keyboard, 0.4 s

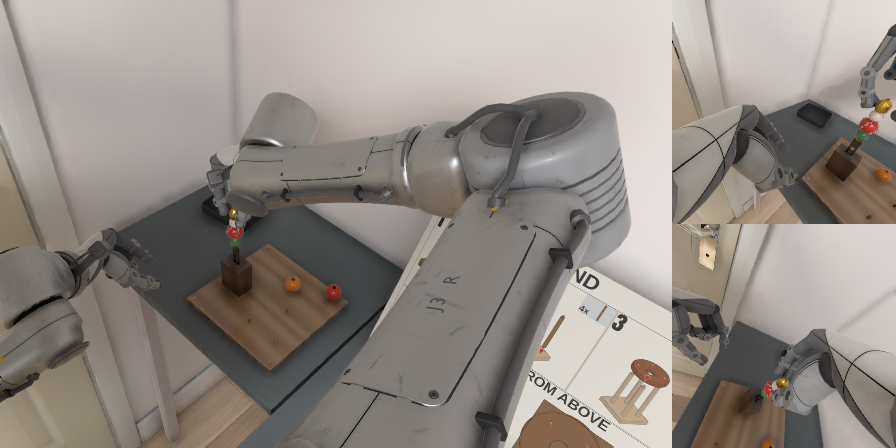R -104 553 623, 0 100 0, -56 1 83, 21, tips 16 32 134, 26 69 135, 7 69 135, -11 44 68. L -230 647 574, 61 74 27, 40 0 -92, 15, tips 15 -29 135, 17 -72 135, 7 -47 80, -11 -44 71. Base. Camera 737, 7 67 74, 99 -10 0

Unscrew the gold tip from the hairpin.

R> r1 e42 thumb 0 -1 0 ring 0 -1 1 L> d1
